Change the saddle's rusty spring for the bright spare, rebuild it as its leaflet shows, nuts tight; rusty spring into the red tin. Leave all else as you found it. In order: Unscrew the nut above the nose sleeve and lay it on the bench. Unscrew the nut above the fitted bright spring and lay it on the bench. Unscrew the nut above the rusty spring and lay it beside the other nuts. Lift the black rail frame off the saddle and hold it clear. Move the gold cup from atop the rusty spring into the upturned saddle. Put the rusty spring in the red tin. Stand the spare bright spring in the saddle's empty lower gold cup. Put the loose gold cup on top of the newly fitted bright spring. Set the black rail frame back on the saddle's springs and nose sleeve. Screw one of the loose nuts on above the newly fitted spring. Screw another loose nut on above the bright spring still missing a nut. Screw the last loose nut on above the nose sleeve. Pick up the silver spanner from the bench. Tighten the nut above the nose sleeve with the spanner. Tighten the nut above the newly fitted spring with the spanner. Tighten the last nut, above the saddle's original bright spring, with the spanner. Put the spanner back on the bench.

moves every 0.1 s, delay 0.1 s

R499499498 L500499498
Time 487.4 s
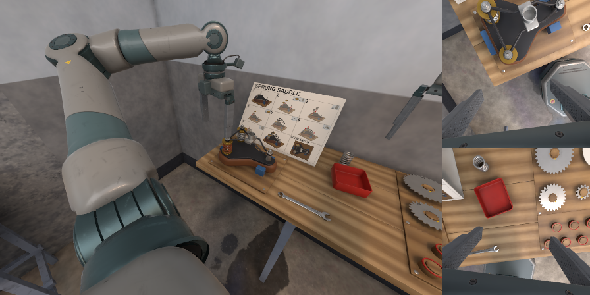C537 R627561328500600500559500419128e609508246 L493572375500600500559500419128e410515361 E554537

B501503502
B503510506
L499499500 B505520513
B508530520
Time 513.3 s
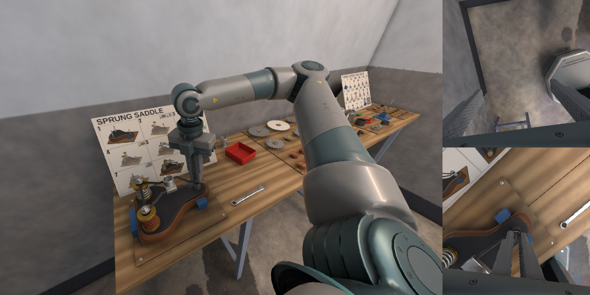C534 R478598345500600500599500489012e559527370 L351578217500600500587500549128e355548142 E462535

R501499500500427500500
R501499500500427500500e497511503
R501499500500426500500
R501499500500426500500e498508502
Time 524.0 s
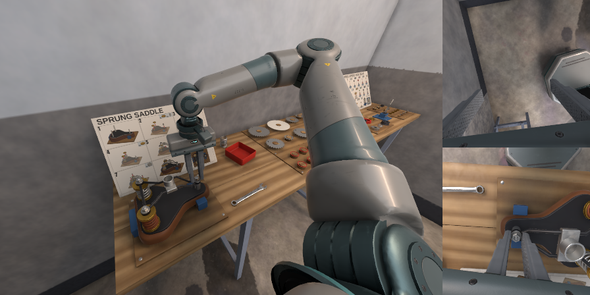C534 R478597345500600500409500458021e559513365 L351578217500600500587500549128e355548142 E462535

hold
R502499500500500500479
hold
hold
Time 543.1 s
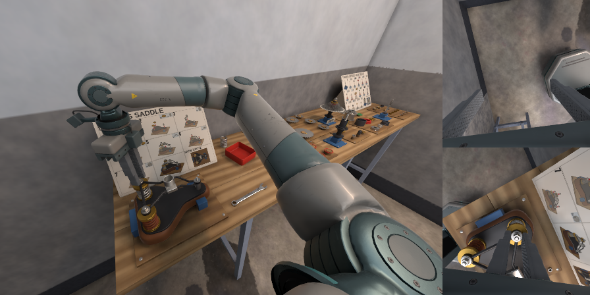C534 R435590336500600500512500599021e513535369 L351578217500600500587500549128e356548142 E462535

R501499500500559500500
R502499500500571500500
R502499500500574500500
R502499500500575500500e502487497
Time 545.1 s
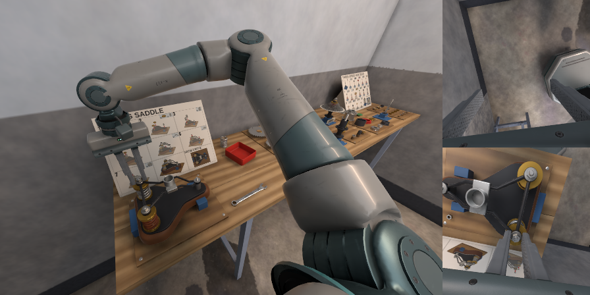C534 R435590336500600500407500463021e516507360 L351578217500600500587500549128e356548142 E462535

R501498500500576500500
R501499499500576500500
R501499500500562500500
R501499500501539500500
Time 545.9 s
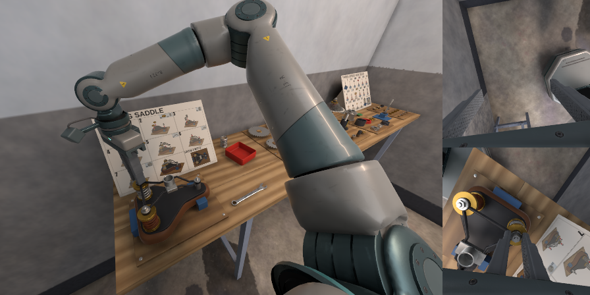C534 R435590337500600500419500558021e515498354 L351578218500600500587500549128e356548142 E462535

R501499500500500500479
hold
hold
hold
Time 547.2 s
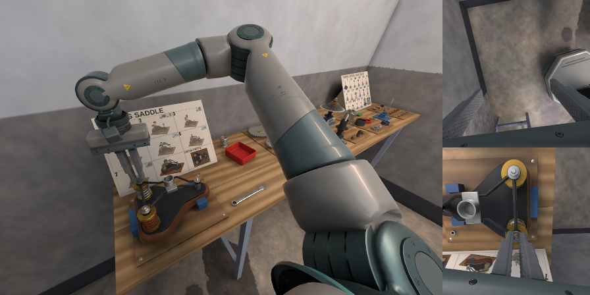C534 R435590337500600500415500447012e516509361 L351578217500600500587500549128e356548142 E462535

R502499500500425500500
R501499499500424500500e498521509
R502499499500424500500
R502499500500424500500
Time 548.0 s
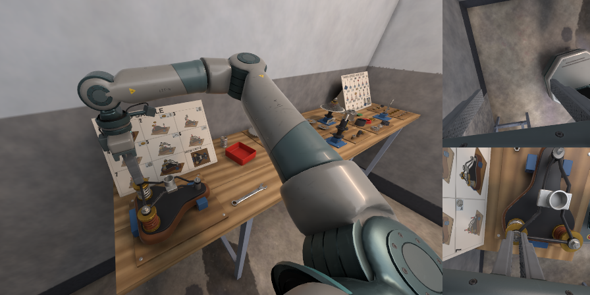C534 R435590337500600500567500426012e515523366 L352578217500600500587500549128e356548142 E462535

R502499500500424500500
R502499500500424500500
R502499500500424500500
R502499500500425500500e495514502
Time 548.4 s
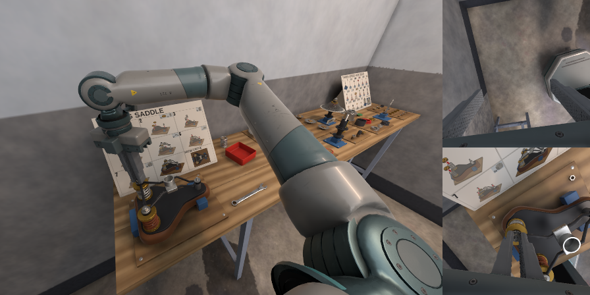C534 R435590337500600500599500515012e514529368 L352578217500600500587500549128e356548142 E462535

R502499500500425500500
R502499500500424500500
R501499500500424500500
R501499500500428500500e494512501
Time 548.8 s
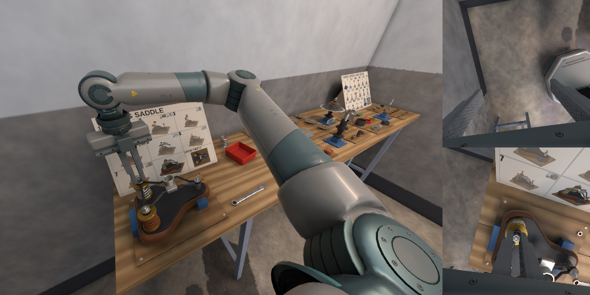C534 R435590337500600500552500585012e513533369 L352577217500600500587500549128e356548142 E462535

R501499500500448500500
hold
hold
hold
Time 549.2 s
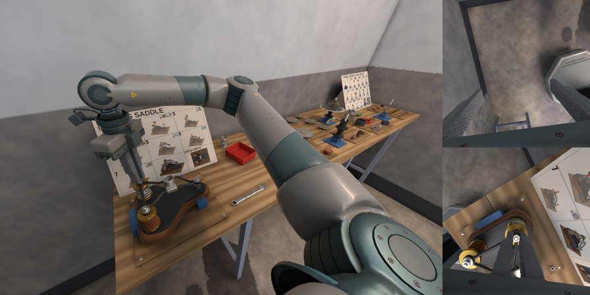C534 R435590337500600500510500600012e513535369 L351578217500600500587500549128e356548142 E462535

hold
hold
R502499500500500500510
R502499500500500500509
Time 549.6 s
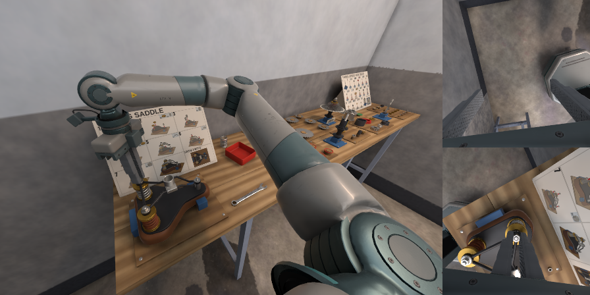C534 R435590337500600500510500600022e513535369 L351578217500600500587500549128e356548142 E462535

hold
hold
R501499499500512500500
R501500499500535500500
R501500500501556500500
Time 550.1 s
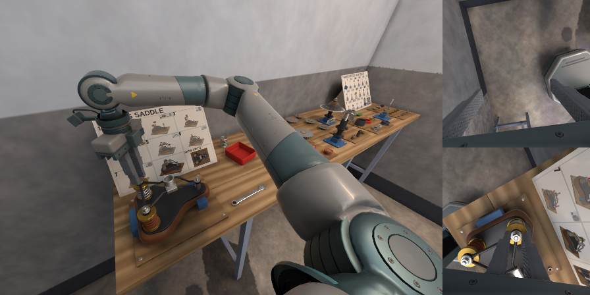C534 R435590337501600500516500599021e513534369 L351578217500600500587500549128e356548142 E462535

R501499500501568500500e502488498
R502499500500571500500
R501499499500572501500
R502499500500573501500e503486497
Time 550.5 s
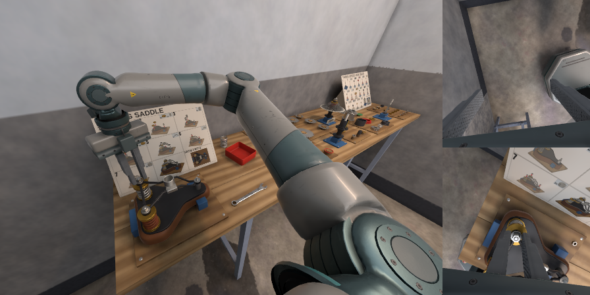C534 R435590337500600500585500553021e513531368 L351578217500600500587500549128e356548142 E462535

R501499500500573500500
R502499500500573500500
R501499499500573500500e502485496
R501499499500573501500
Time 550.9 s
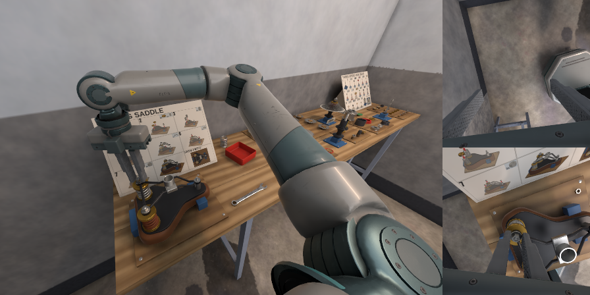C534 R435590337501600500598499482021e514526367 L351578217500600500587500549128e356548142 E462535

R501499500500573501500
R502499500500572501500e502484495
R502499500500572500500
R502499500500572500500
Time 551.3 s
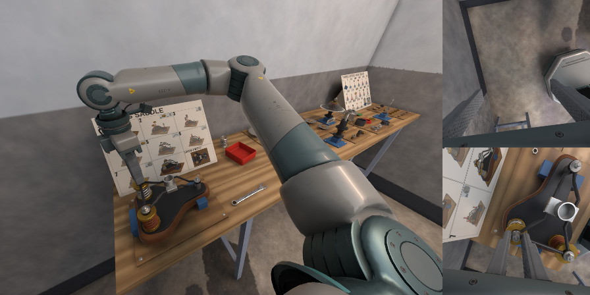C534 R435590337500600500553500415021e515520365 L351577217500600500587500549128e356548142 E462535

R501499500500573500500e500482493
R501499500500573501500
R501499500500573501500
R502499500500573501500
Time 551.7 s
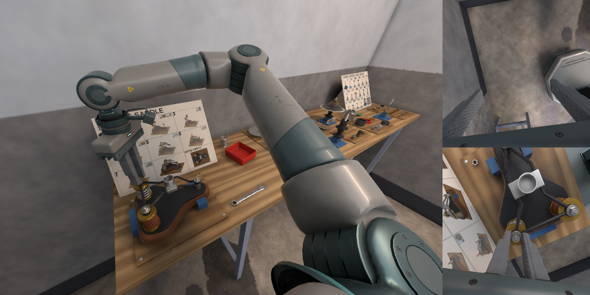C534 R435590337500600500472500404021e516514363 L351578217500600500587500549128e356548142 E462535

R502499500500573500500e499480490
R501499500500560500500
R501499499500538500500
hold
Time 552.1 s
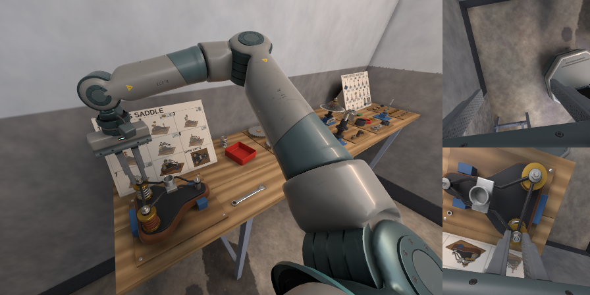C534 R435590337500600500411500455021e516508360 L351578217500600500587500549128e356548142 E462535

hold
hold
hold
R501499500500500500479
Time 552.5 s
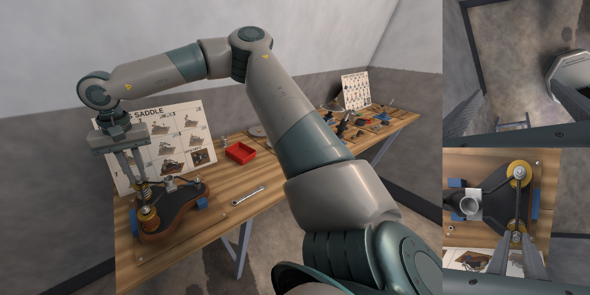C534 R435590337500600500409500458021e516508360 L351578217500600500587500549128e356548142 E462535

hold
hold
hold
R501499500500496500500
R501499500500477500500
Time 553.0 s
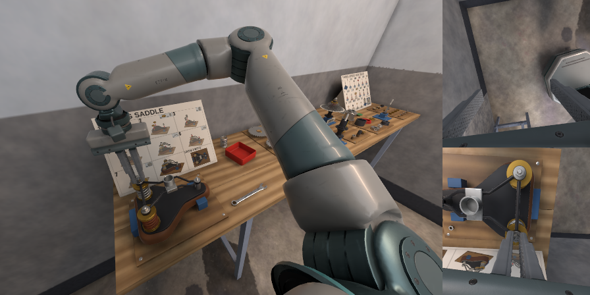C534 R435590337500600500409500458012e516508360 L351578217500600500587500549128e356548142 E462535

R501499500500454500500
R501499500500437500500e499518509
R501498500500430500500
R501498500500428500500
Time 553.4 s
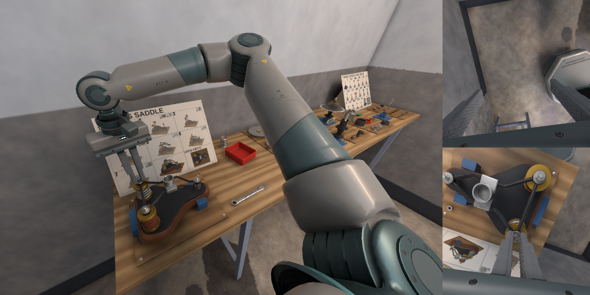C534 R435590336500600500441500420012e516513362 L351578217500600500587500549128e356548142 E462535

R501498500500427500500
R501498500500427500500e498519507
R501498500500427500500
R501498500500428500500
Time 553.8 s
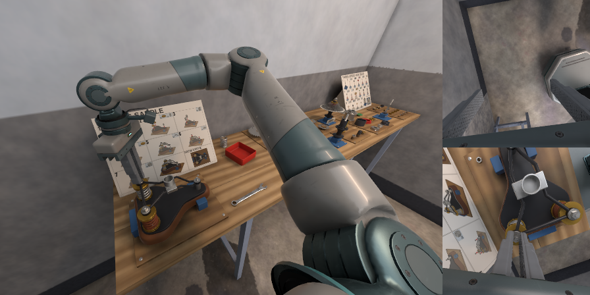C534 R435590336500600500520500402012e515519365 L351578217500600500587500549128e356548141 E462535

R501498500499428500500e497517505
R501498499499428500500
R501498499499427500500
R501498499500427500500
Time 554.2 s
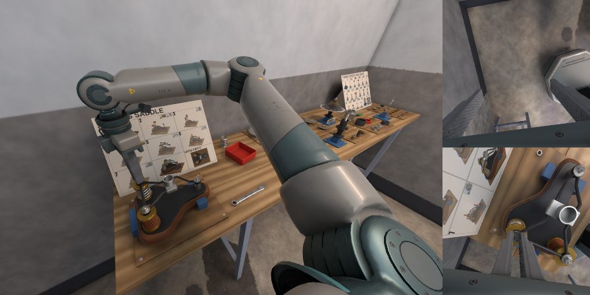C534 R435590337500600500586500449012e515525367 L351577217500600500587500549128e356548142 E462535

R501498499500427500500e497515504
R502497499500427500500
R502497499499427500500
R502497499500427500500e496513502
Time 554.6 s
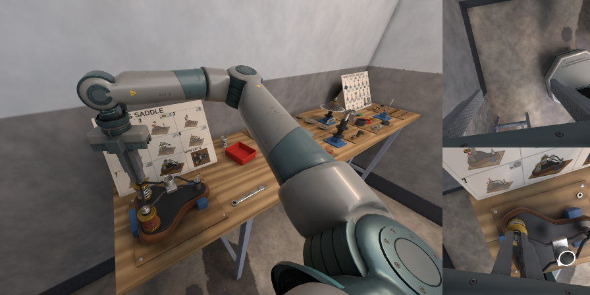C534 R435590336500600500595500530012e514530368 L352578217500600500587500549128e356548141 E462535

R502496499500431500500
R502497500500451500500
R501499500500473500500
R501500500
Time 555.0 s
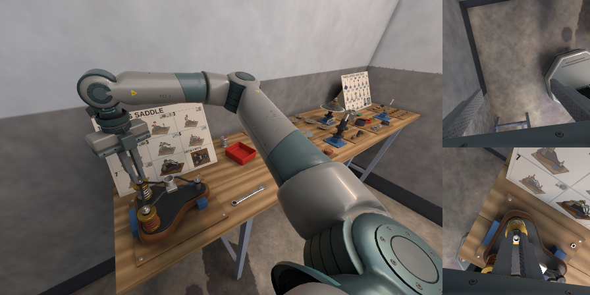C534 R435589337500600500553500585012e513533368 L352578217500600500587500549128e356548142 E462535

hold
hold
hold
R502492500500502500500
R502483500500506500500
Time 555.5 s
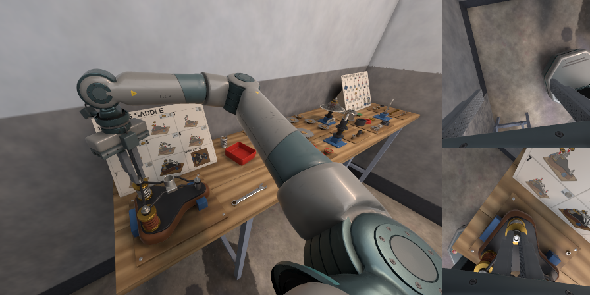C534 R435589337500600500549500587012e513533368 L351578217500600500587500549128e356548142 E462535

R502465500500516500500
R503451501500527500500e500467491
R504438503500536500500e503458488
R507432505500541500500e507452485
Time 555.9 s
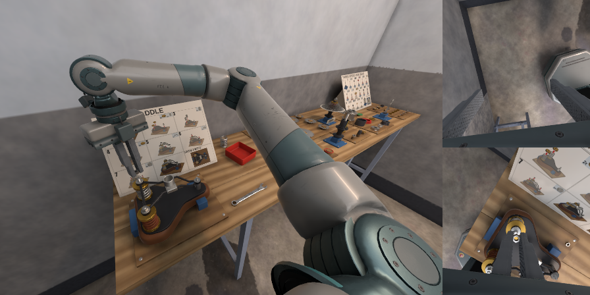C534 R435578337500600500566500576012e514524366 L351578217500600500587500549128e356548141 E462535

R512434510500542500500e515446482
R517441515500541500500e521450483
R522461521500536500500
R526484525500532500500
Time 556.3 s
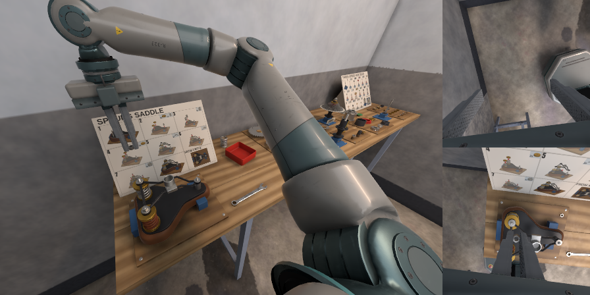C534 R439557341500600500593500537012e520508361 L352578217500600500587500549128e356548142 E462535

R528514529500534500500
R529536530500538500500
R527553527500542500500e532521515
R524561523500543500500e529523514
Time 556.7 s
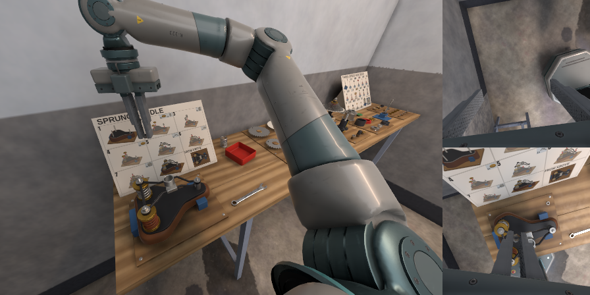C534 R447561350500600500600500497012e531511365 L351578218500600500587500549128e356548142 E462535

R520565519500544500500e523525513
R517567516500545500500e517532514
R514569513500545500500
R512570511500545500500
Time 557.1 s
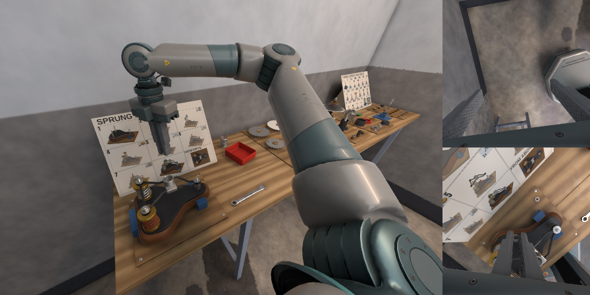C534 R454583356501600500586499448012e538520369 L351578217500600500587499549128e356548142 E462535

R510571508501545501500
R508569506501544501500
R506564503501540501500e500527507
R504554502500534501500e497522505
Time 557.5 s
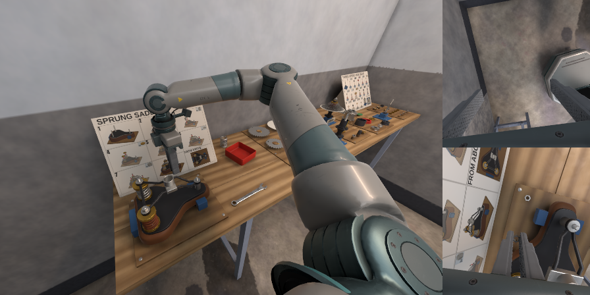C534 R456607359500600500549500413012e540531372 L351578217500600500587499549128e356548141 E462535

R502539501500523501500
R501525500500513501500
R501512500
hold
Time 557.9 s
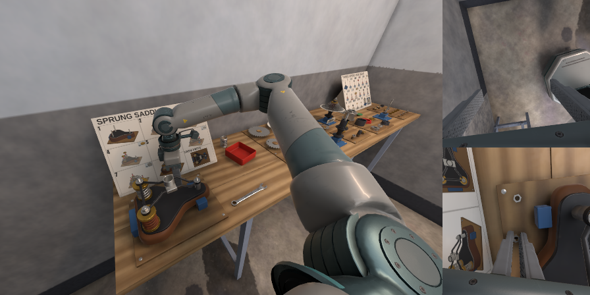C534 R457621359500600500524500403012e539535373 L351578217500600500587500549128e356548141 E462535

R502500500500500500500
hold
hold
R501499500500500500514
hold
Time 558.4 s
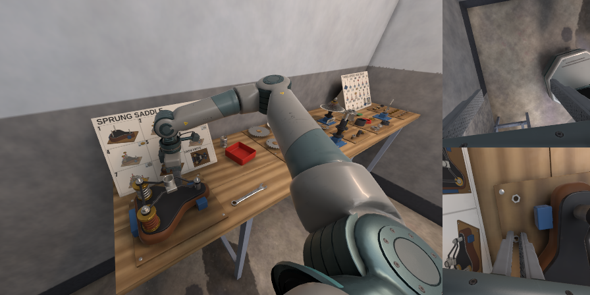C534 R457621359500600500524500403012e539535373 L351578217500600500587500549128e356548141 E462535

hold
hold
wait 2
R501492500500501500500
R501483500500504500500
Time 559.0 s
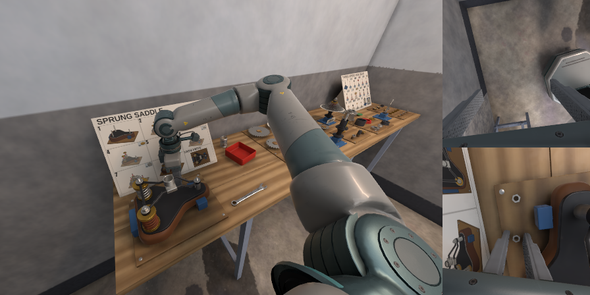C534 R457620359500600500524500403026e539535373 L351578217500600500587500549128e356548141 E462535

R501466498500512500500
R501452495500521500500
R500439490500529500500
R499434484500533500500e499460488
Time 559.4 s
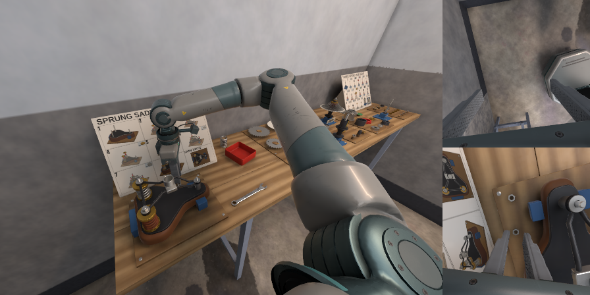C534 R457607358500600500505500400026e540528371 L351578217500600500587500549128e356548141 E462535

R497435474500535500500e494456485
R496440464500535500500e490455483
R494451451500536500500
R492463442499536500500
